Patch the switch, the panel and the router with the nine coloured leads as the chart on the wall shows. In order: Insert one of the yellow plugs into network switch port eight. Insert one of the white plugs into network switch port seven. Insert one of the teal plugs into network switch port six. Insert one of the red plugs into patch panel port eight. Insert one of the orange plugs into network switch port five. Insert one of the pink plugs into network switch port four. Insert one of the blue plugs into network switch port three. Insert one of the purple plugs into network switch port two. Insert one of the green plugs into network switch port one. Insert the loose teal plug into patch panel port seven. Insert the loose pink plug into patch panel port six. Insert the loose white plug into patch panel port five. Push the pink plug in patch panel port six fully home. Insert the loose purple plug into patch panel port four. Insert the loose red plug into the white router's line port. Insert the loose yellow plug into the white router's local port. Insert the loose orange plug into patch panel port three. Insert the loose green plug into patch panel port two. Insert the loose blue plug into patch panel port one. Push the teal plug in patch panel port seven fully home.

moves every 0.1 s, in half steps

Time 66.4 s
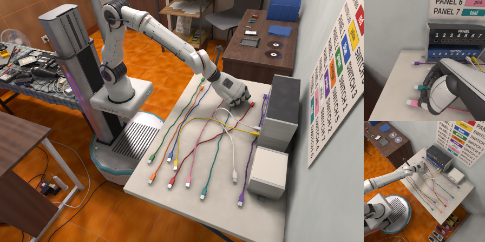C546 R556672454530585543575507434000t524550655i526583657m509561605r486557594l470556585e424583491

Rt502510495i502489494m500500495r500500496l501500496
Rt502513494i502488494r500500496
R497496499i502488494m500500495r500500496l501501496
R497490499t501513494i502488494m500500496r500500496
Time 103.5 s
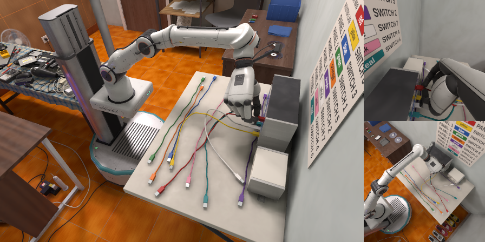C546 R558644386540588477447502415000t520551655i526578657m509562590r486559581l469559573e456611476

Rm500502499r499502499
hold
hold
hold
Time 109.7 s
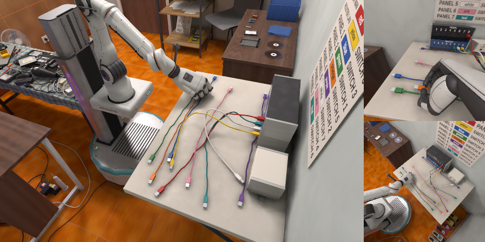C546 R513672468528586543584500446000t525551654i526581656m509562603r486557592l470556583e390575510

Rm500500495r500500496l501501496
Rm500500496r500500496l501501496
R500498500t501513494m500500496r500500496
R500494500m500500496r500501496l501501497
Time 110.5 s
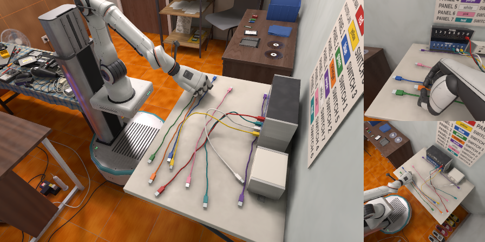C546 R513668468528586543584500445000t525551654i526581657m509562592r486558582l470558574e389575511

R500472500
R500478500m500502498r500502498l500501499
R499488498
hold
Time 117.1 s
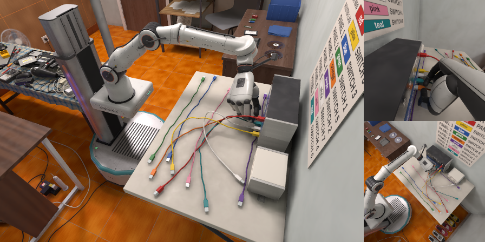C546 R565664406538588472444498417000t524552655i526581657m509564589r486561579l469560572e458608487

R505498497t502514494i503486493
R507498497
R505498497499500498500
hold
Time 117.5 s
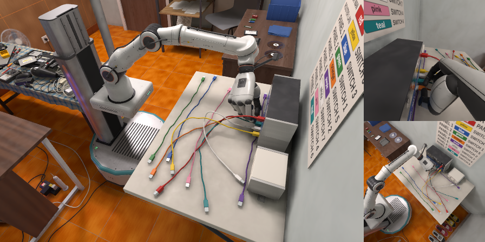C546 R566664406538588472444498417000t523552655i527581657m509564589r486561579l469560572e459609486

hold
R500498500t503510495i501489494
R498498501t501503498i500496498
R494500501t500499500i500501500
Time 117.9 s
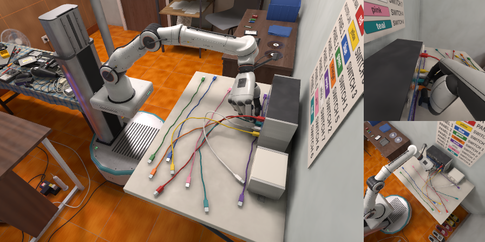C546 R567663406539588471444498417000t523552655i526581657m509564589r486561579l469560572e458609486

R487502502t500499500
R486504502t500498500i501503500
R486504502t500497500i500503500
R486506502t500496500i500504500
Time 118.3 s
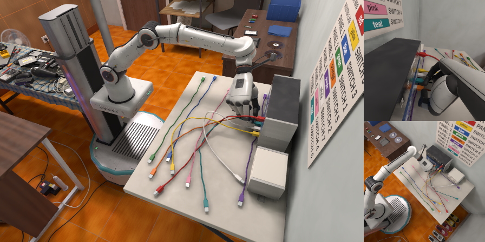C546 R564665406539588471444498417003t523550655i527583657m509564589r486561579l469560572e456606487

R486504502t500498500
R490502502i499504500m500498505r500499502l500499502
Rt501500500i498503500m500499508r500499505l501497507
Rm500499508r500498505l501498505
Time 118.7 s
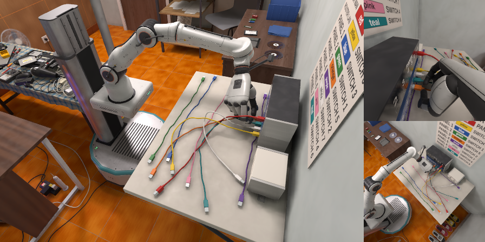C546 R563665407539588471444498417005t523548655i526585656m509563591r486560581l468559573e455605487

Rt501500500m500500509r500497509l501498507
Ri499501501m500499507r500499505l501499506
Rt501503500i500499501m500499507r500498508l501499506
R497504499t500505500i500496500
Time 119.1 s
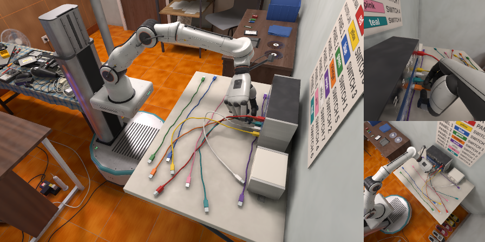C546 R563665407538588471444498417005t524548655i525586657m509562603r486558590l470556583e455605487

R497508499t500505500i500495500
Ri500495500r500500501
Rt500498500i500495500
R502496499i500495500
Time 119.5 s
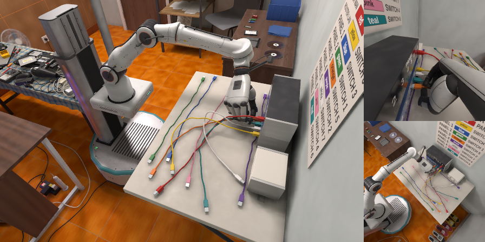C546 R562666406538588471444498417000t524552655i526581657m509561605r486557594l470556584e455605487

R505494497i500495500
R508492498i501495500
R510492498i501494500
R509494496t501503499i501498498
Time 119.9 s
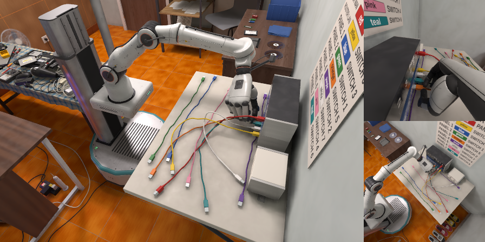C546 R564665406538588472444498417000t524549655i526577658m509561605r486557594l470556584e456607487

R511496495t501510497i501492495m500500498r500501497l500500498
R514498496t503516493i503486491m500500495r500500496l501500496
R515500495t503518492i503482490r500500496
R514500493m500500495r500500496l501501496
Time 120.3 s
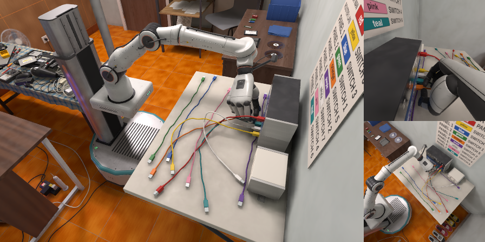C546 R565665406538588471443498418000t524551655i528579657m509561601r486557590l470556581e458609486

Rm500500496r500500496l501501496
Rm500500496r500501496
Rm500500496r500501496l500501497
Rm500500496r500501496l500501497
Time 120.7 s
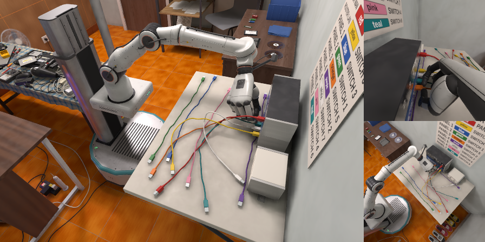C546 R565665406539587471443498418000t523551655i532578657m509562596r486557585l470557577e458609486

Rm500500496r500501496l500501497
Rm500501496r499501497l500501497
R509502496t502509496i497490495m500500499r500500499l500500499
R505502497t501500500i500499500m500500502r500499502l500500502
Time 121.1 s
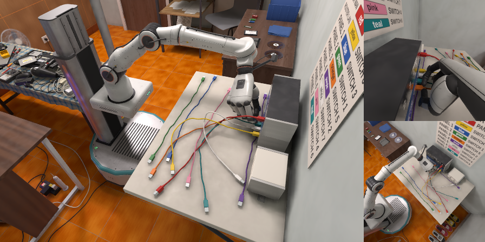C546 R566665405539587471443498418000t522551655i531578657m509562591r486558581l469558574e458608486

R500502500t501499500i501501500
R495502504t501498500i502502500m500500502r500500502
R494496507t500497500i501503500
R491488509t500497500i500504500m500500501l501499500
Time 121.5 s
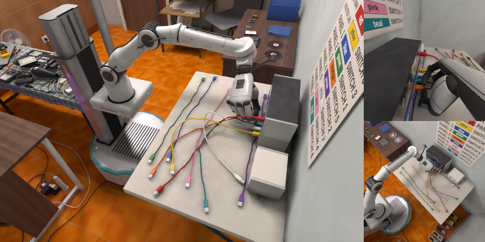C546 R565665406539587471444498417000t522549655i532580657m509562594r486557584l469558576e457607487

R487476510t501495500i497509500m500500506r500499503l500499502
R484458512t502498500i496508500m500500508
R476440514i495504500m500500508l500499502
R467428518500498500500m500500506r500500503l500500502
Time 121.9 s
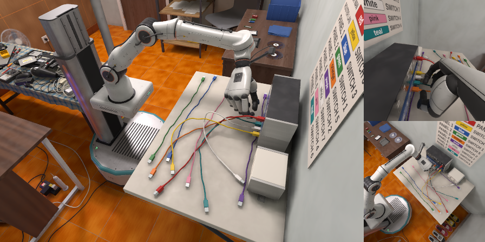C546 R562657409539588471444498417009t524545655i528589657m509562602r486557587l469557578e453602489

R463432529500486500500i497499500l500500502
R467452542500470500500r500500503l500500502
R469470552502458499500r500500503l501500502
R473484559502448499500r500500503l501500502
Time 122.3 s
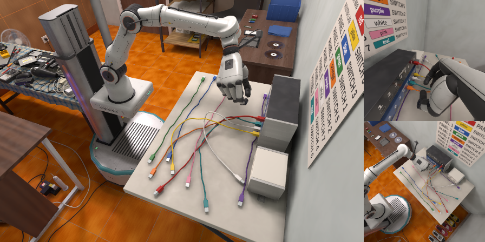C546 R555646418544587480462498408008t524546655i525588657m509561605r486556590l469557580e437588494

R476492562502444499500r500500503l500500502
R479498563502442499500l500500502
R482502564502440499500r499501502
R482506564504440498500l501499502
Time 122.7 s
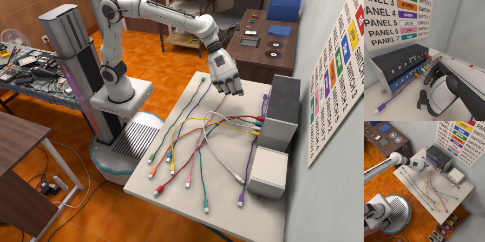C546 R552646431549587498499498400008t524546655i525588657m509561605r486556593l469557583e417579499

R483506561504442498500
R484506554504448498500
R487506546504456498500
R489512543504458498500
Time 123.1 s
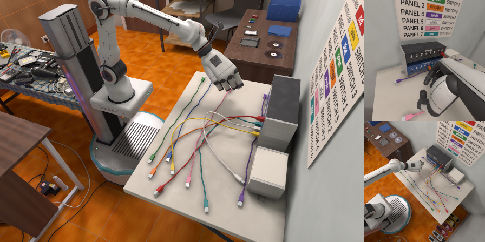C546 R548648447545587520543499410008t524546655i525588657m509561605r486557594l470556584e408577502

R490524540502460499500
R492536539502462499500
R492544535504466498500
R494556525504474498500
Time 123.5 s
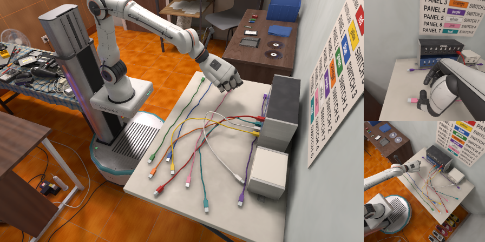C546 R546655456538587532566499425008t524546655i525588657m509561605r486557594l470556584e407576501

R495564518504484498500
R496556511502492499500
R499536503502496499500
R499518498
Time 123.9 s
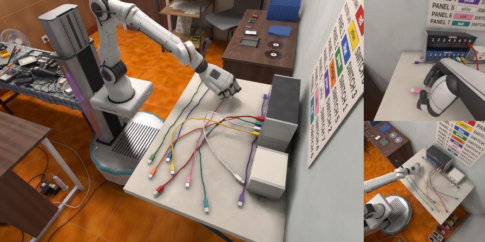C546 R545667459535586536572499431008t524546655i525588657m509561605r486557594l470556584e410577499

hold
hold
Rt500501500i500499500
R500500504499500498500t500502499i500498499r500500499
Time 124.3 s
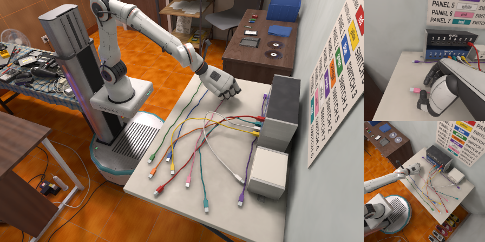C546 R545667458535586537572500431007t524546655i525588657m509561605r486557594l470556584e410577499

R502504508496498495500t500501500i500499500r501500500
R502506508496498495500t500502499i500497499r500500499
R502506508497500495500t501506497i501494497m500500497r500500496l500500497
R503506507498500496500t501511495i502490495m500499495l501500496
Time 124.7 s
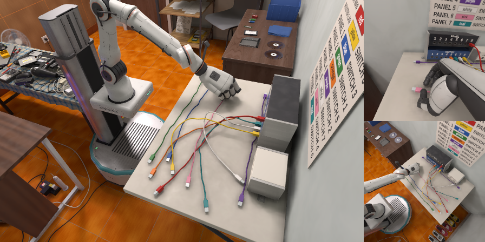C546 R546669460538586535573495432001t525550653i526583655m509561603r486557592l470556583e410577499

R501508506498500496500t500500501i500499500m499500501r500500501l500500501
R502508504t499496503i499504503
R503506505499498498500m500500503
R503506505t500497501m500501502
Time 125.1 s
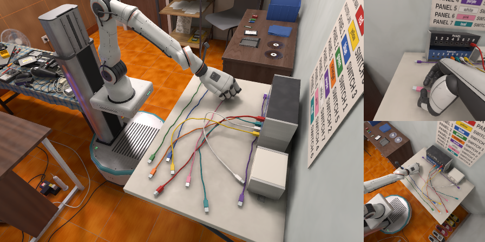C546 R547671461539586534574494433003t524549655i525585657m509561605r486557594l469556584e411577499

R501510506499500498500
R503508505
hold
hold
hold
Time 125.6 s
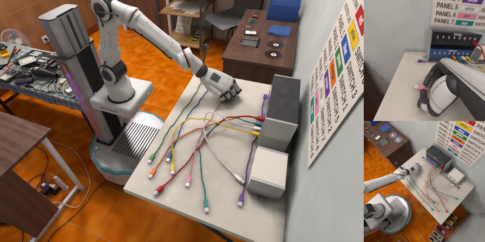C546 R548672462539585534573493432004t525548655i525585657m509562606r486557594l469556585e411578499

Rt500506500i501495500
hold
Ri501495500
Rt500501499i500498498
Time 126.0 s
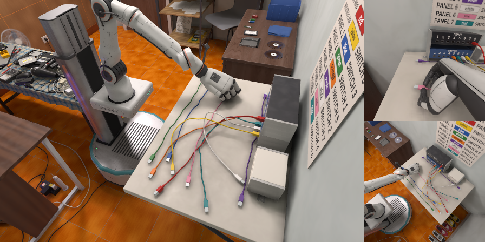C546 R548672462539585534573493432000t525552655i526583658m509562606r486557594l469556585e411578499

Rt501506497i501493496m500500496r500500497l501500497
Rt501511494i502489493m500499495r500500496l501501496
Rt501513493i502487493r500500496
R498494501m500500495r500500496l501501496
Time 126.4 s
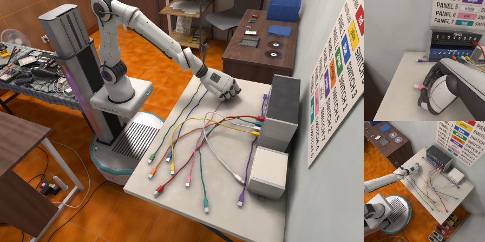C546 R548672462539585534573493432000t525552654i526582656m509561601r486557590l470557581e411578499

R498490501i502488494m500500495r500500496
R497484499t501512495i502489495r500501496l501501497
R497480499t501508497i501492497m500500496r500501496l500501497
R499472498t501505498i501495498m500500496r500501496l500501497
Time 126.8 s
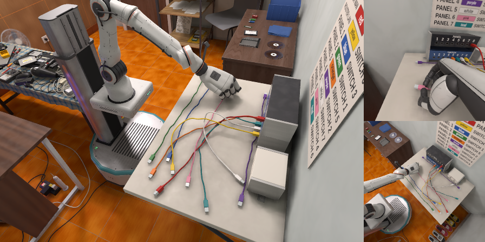C546 R548669462539585534573493432000t524552655i526582656m509561595r486558585l470558576e410577500

R500468500m500500496r500501496l500501497
R498470501m500501496r499501496l500501497
R498478501t501506497r499501497l500501497
R497488499
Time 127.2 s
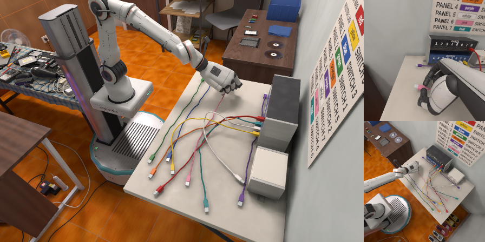C546 R548664462540585534573493432000t525552655i526582657m509562591r486559580l469559573e408577500

Ri501494497m500502498r500502499
Rt501507497r500502499
Ri501493497r500502499
R499498498500504500500
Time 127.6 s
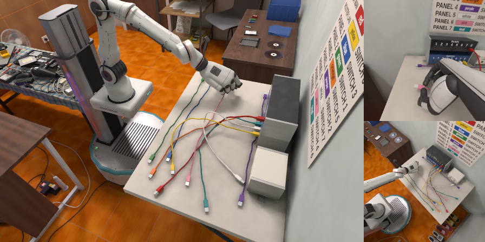C546 R548664462540585534573493432000t525552654i526582657m509564589r486561579l469559572e408577501

R498496496498512501500t501508496
R497496495498518501500
R497494495500520500500t501509496i501491496
R497496495500520500500t501511495i501490495
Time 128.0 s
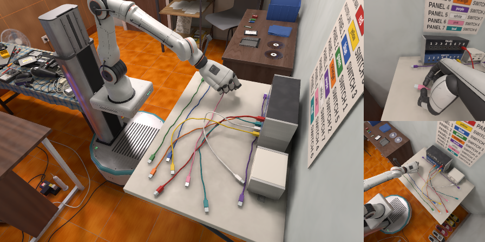C546 R548663460543586528563493423000t525552654i526582656m509564589r486561579l469559572e407576502

R499496494498520501500t502512494i502489494
R499496494499520503500t502513494i503488494
R499496494498520501500
R498496492498520501500i502488494
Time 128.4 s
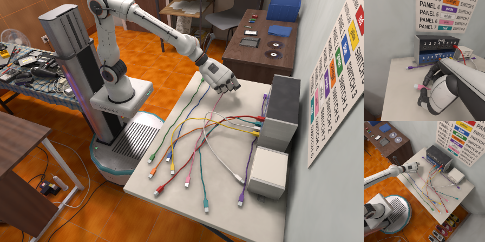C546 R548663459546586521551493414000t525552654i527582656m509564589r486561579l469559572e406576503

R498496490500524500500
R498494486500530500500
R498494486499534503500
R499492485499538503500
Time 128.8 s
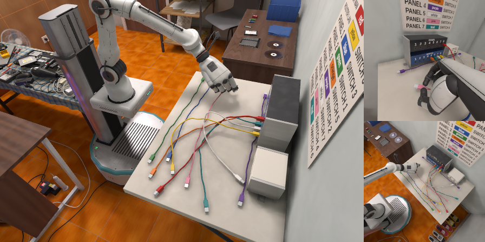C546 R548662455549586510530494405000t525552654i527582656m509564589r486561579l469559572e408576504

R501494484498538501500
R499496483498538501500
R498494481499538503500
R499496480499536503500
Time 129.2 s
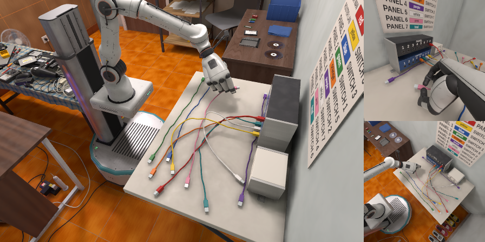C546 R548660450549587495502493400000t525552654i527582656m509564589r486561579l469559572e413578504

R499498480499536503500
R499498479501538502500
R500496476501538502500
R500498471501536502500
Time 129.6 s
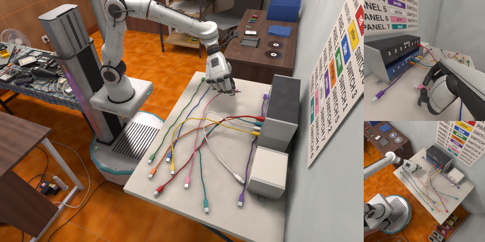C546 R548659445546587482475493403000t525552654i527582656m509564589r486561579l469559572e423581504

R499500465502536504500
R496500455502538504500
R498500441501536502500
R502504421501534502500
